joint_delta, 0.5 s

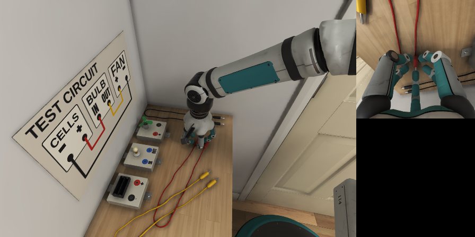R joints 7 29 99 -6 52 53, 607 -91 889, 0 -9 -100, 56 -82 7, 34, tips 0 -25 147, 23 -8 146, 15 21 147, -14 20 146, -23 -8 146. Torso joints 602. Camera 464 326 1452, 33 -61 -72, -88 -47 -1

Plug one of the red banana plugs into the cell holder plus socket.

R499515502498483503499t500500500i500500500m500500499r500500500l500500500
